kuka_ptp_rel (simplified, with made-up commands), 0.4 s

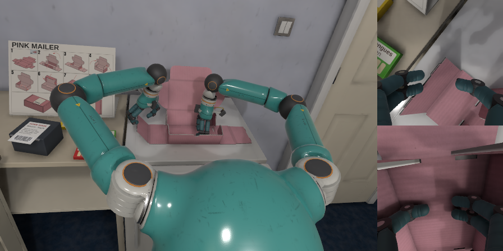R joints 123 48 -75 87 -78 87 69, 544 -28 3, -4 12 -99, -100 4 5, 33, tips 0 -25 129, 12 25 130, -12 25 131. L joints 128 68 -79 102 -93 96 6, 572 212 55, 24 21 -95, 57 -82 -4, 47, tips 0 32 130, 12 -31 131, -12 -34 131. Torso joints 322. Base. Camera -311 214 627, 81 -18 -55, -15 -98 11

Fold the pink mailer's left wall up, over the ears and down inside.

R: PTP_REL {A1 -0.05, A2 0.09, A3 0.02, A4 -0.01, A5 0.02, A6 -0.02, A7 -0.11}
R: GRIP(42.6)
R: SET_thumb({thumb_x 0.0, thumb_y -1.0, thumb_z 0.0})
L: PTP_REL {A1 -9.18, A2 14.54, A3 8.62, A4 8.60, A5 7.38, A6 -22.04, A7 -19.24}
L: GRIP(44.1)
L: SET_middle({middle_x 0.0, middle_y 1.0, middle_z -0.4})
